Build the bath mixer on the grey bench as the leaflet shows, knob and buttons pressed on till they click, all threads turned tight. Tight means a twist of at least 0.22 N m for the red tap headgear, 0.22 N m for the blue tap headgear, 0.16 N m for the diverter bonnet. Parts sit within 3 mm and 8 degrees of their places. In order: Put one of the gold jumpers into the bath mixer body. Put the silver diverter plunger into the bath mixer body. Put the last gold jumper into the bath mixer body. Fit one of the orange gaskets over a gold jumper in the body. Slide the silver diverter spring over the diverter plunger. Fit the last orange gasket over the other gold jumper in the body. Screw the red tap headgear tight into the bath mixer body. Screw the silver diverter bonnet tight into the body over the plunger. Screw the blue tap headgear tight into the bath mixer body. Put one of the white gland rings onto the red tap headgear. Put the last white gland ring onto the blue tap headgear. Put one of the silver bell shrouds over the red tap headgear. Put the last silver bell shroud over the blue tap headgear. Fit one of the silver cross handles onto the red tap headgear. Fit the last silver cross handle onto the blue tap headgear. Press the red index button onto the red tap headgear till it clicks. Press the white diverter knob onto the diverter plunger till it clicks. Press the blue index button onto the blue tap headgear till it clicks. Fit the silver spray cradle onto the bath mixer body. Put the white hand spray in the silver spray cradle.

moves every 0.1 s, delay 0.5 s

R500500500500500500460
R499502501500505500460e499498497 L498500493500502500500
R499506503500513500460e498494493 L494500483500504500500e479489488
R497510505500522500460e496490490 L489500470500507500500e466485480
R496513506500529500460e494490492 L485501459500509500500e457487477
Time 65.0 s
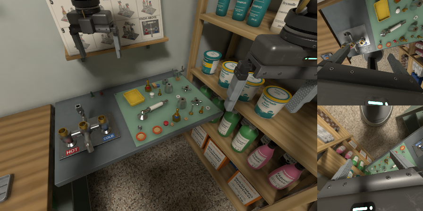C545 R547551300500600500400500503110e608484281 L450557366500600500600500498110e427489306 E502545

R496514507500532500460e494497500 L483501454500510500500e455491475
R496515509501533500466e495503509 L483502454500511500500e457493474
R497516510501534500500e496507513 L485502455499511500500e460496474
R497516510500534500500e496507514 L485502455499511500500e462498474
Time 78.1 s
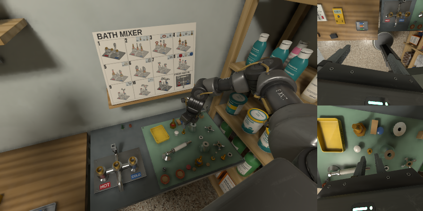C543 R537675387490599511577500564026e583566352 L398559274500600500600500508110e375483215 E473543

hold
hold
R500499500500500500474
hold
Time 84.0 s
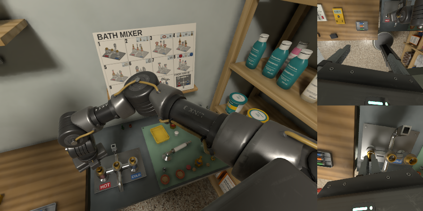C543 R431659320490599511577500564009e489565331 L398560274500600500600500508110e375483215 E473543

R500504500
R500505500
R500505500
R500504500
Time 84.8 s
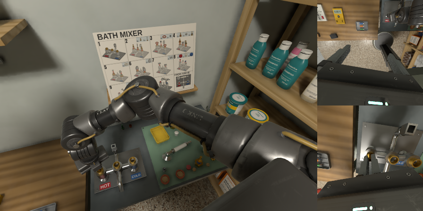C543 R431664320491599511577500564009e489568330 L398560274500600500600500508110e375483215 E473543

hold
R500500500
hold
hold
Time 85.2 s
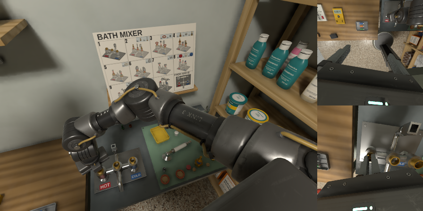C543 R431665320490599511577500564009e489569330 L398560274500600500600500508110e375483215 E473543

hold
R500500500500500500516
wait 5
R502496500
R506486501
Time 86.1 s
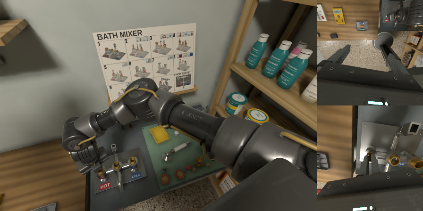C543 R431665320491599511577500564018e489569329 L398560274500600500600500508110e375483215 E473543

R517480503500501500500
R534486506
R548495508499500499500
R553501510498500499500
R554503510498500498500
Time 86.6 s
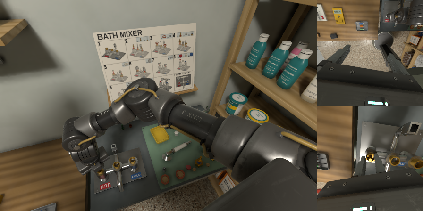C543 R432663320491599511577500564025e490567331 L398560274500600500600500508110e375483215 E473543

R553504509
R553503508499500499500
R553503508498500499500e545498518
R553503509498500498500
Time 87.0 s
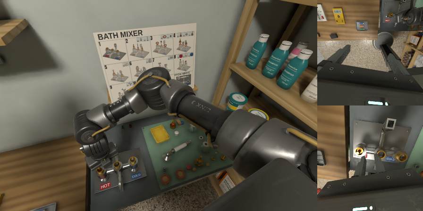C543 R447659323491599511578500563025e504565343 L398560274500600500600500508110e375483215 E473543

R554503509
R554504509498500499500
R553504509498500498500
R552503509
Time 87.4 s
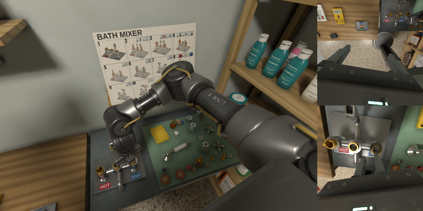C543 R470660327492599509578500563025e523565352 L398560274500600500600500508110e375483215 E473543

R552503508499500499500e553496502
R552503508498500499500
R554503509
R554504509499500498500
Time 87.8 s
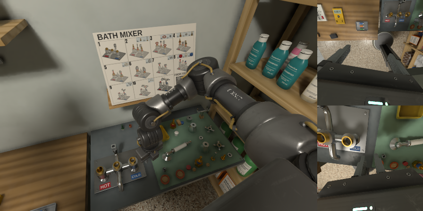C544 R496662332495600506578500563025e545565356 L398560274500600500600500508110e375483215 E473543

R553504509499500498500
R552503509498500499500
R553503508
R553503508499500499500e552493476
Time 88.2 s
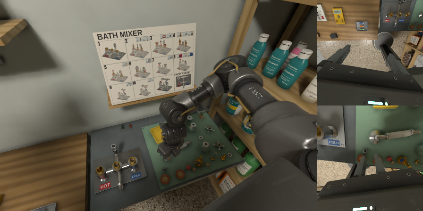C543 R516663335496600505578500563025e570564356 L398560274500600500600500508110e375483215 E473543

R554503509499500498500e548491475
R551503509499500499500e542493473
R550503508499500499500
R542504507499500499500
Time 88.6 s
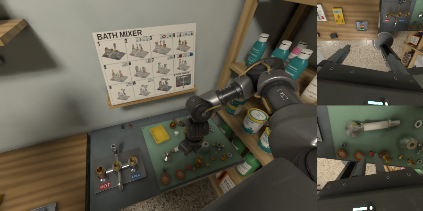C544 R538664339497600503578500563025e594563348 L398560274500600500600500508110e375483215 E473543

R528509505499500499500
R515511503
R506507501
hold
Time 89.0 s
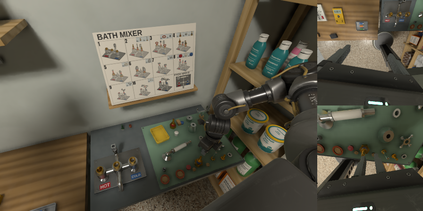C543 R561666343499600501577500563025e613560337 L398560274500600500600500508110e375483215 E473543

hold
hold
hold
hold
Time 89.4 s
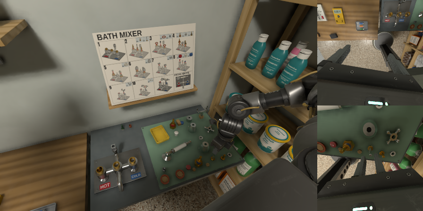C543 R572670345500600500577500563025e618561333 L398560274500600500600500508110e374483215 E473543

hold
R499510500
R499520500
R499523500
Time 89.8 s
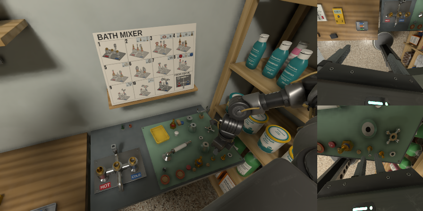C543 R572670345500600500577500563025e618561333 L398560274500600500600500508110e375483215 E473543

R500521500
R500518500
R500515499e497512500
R500508499
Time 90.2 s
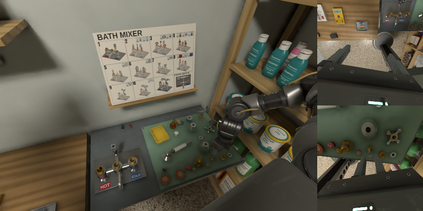C543 R572674345500600500577500563025e616563334 L398560274500600500600500508110e375483215 E473543

hold
hold
R500500501500500500476
hold
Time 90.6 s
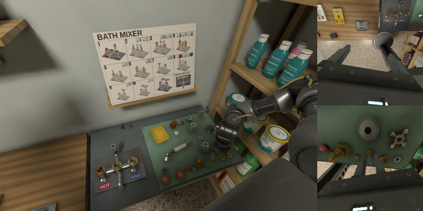C543 R572682345500600500577500563025e613568335 L398560274500600500600500508110e375483215 E473543

R500500500
hold
hold
hold
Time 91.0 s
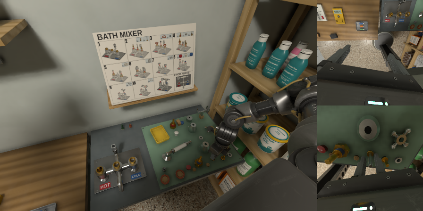C543 R572683345500600500577500563025e613568335 L398560274500600500600500508110e375483215 E473543

R500486500
R498472500
R492460499
R485455496
R473457495
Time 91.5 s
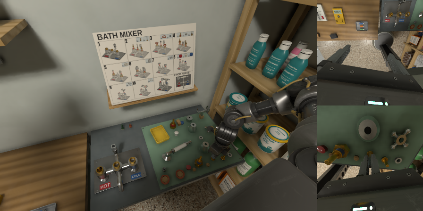C543 R572682345500600500577500563008e613568335 L398560274500600500600500508110e375483215 E473543

R463466494
R453477494e463493529
R448487494e452496533
R447494493e450500531
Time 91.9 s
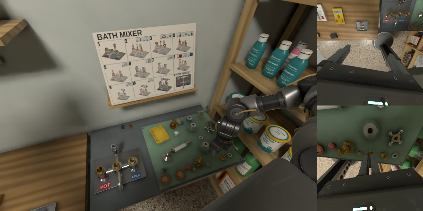C543 R567665344500600500577500563008e617562333 L398560274500600500600500508110e375483215 E473543

R447496492e447503527
R447496491e443502524
R447496491e441501520
R447497492e441502515
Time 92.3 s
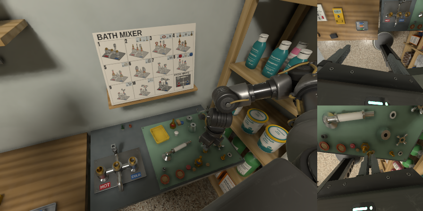C543 R550656342500600500577500563008e603559344 L398560274500600500600500508110e375483215 E473543

R447497492e443501511
R448497492e443498507
R448496492e441490504
R447496492e441491500
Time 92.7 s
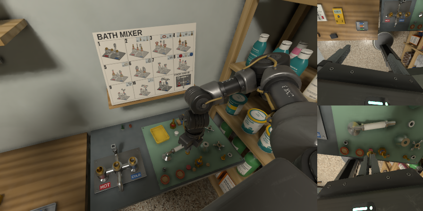C543 R524655338500600500577500563008e579559354 L398560274500600500600500508110e375483215 E473543

R447496492e444494496
R448496492
R447496492
R447497492
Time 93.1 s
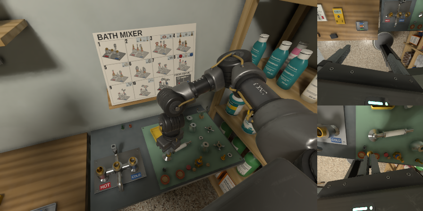C544 R505654334501600500577500563008e554558357 L398560274500600500600500508110e375483215 E473543

R448497492
R448496492501500501500
R450497492
R457503493
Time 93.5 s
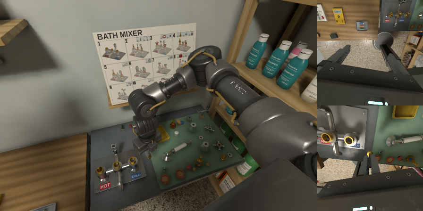C543 R482652331501600500577500563008e530556355 L398560274500600500600500508110e375483215 E473543

R466509495
R481515497
R491517499
R498512500
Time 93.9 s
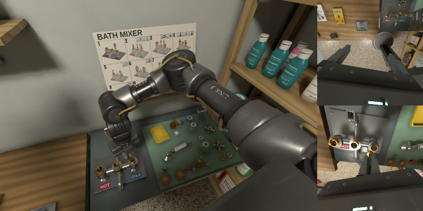C543 R459651327500600500577500563008e511557347 L398560274500600500600500508110e375483215 E473543

hold
hold
hold
hold
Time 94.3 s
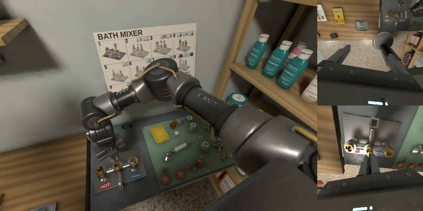C543 R449656326500600500577500563008e502561341 L398560274500600500600500508110e375483215 E473543

hold
hold
hold
hold
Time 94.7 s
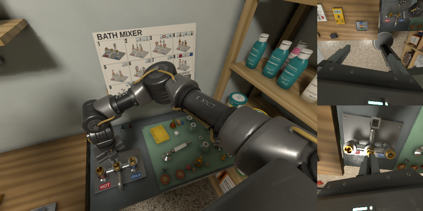C543 R449658326500600500577500563008e501562341 L398560274500600500600500508110e375483215 E473543

hold
R500500500
hold
hold
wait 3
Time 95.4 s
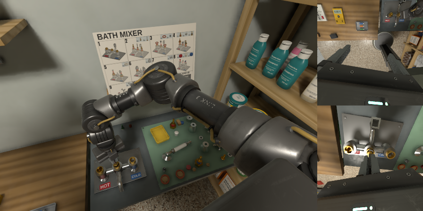C543 R449658326500600500577500563008e502562341 L398560274500600500600500508110e375483215 E473543

R500501500
R500503500
R500505501
R500506501
R500506500
R500506500500500500500
R500506500
R500505500
